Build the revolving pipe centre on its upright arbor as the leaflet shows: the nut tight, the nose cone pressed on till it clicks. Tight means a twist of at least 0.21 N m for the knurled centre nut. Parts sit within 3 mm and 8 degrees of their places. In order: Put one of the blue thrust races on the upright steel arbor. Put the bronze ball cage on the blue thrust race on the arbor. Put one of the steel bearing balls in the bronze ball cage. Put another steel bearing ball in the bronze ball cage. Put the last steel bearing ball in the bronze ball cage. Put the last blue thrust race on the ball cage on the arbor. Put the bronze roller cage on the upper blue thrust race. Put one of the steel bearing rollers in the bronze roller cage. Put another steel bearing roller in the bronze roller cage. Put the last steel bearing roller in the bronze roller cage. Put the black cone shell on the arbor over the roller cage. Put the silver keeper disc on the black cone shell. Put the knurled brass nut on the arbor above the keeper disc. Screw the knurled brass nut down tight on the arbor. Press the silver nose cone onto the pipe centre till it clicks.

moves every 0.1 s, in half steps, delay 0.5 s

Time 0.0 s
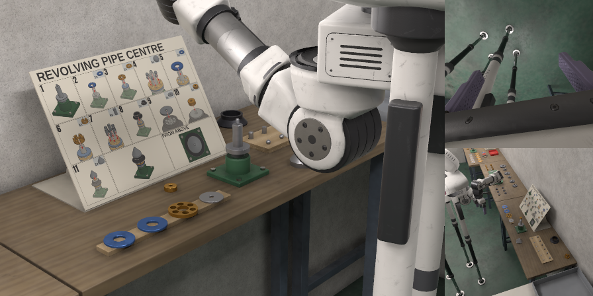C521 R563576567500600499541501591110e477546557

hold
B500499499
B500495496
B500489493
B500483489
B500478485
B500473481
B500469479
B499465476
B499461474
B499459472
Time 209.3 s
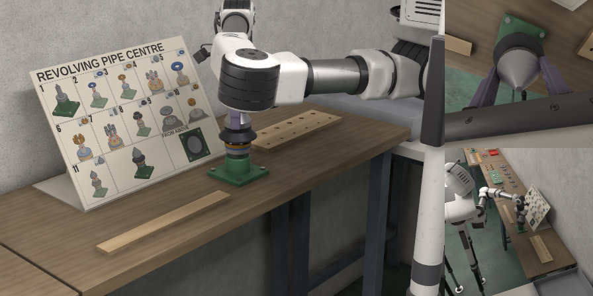C521 R501630627500600500516500599058e503579536

hold
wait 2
R498494499
R498478499
R500456500
R500436500
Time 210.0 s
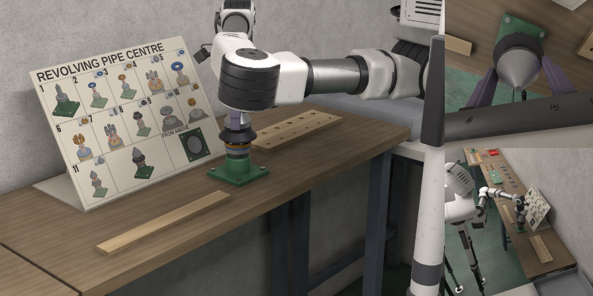C521 R501630627500600500516500599072e503579536

R505426495
R517426484
R528436470e527440474
R542452457e538442456
R547470456e536464458
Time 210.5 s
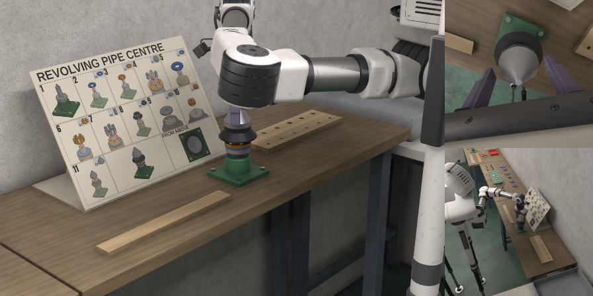C521 R501623627500600501516499599072e504575536

R538484465
R525494477
hold
hold
hold
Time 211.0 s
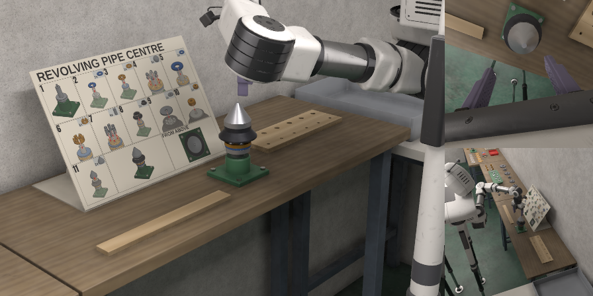C521 R508608620500600501516500599072e510563529

R500500500
hold
hold
hold
hold
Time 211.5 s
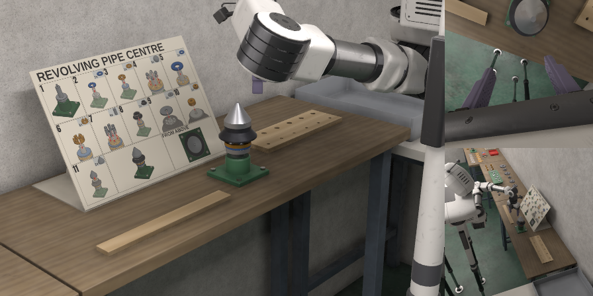C521 R513606616500600500516500599072e512563526

hold
hold
hold
hold
hold
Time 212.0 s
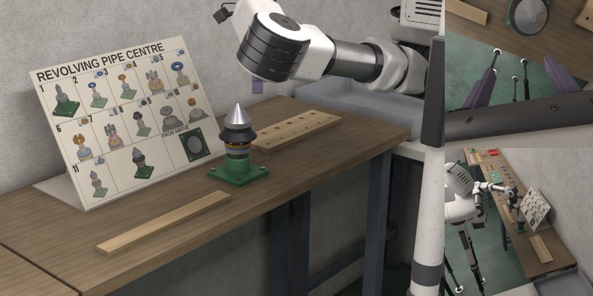C521 R513606616500600500516500599072e512563526

hold
hold
hold
hold
hold
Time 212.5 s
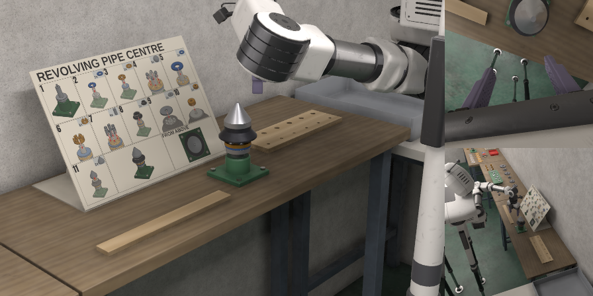C521 R513606616500600500516500599072e512563526

done
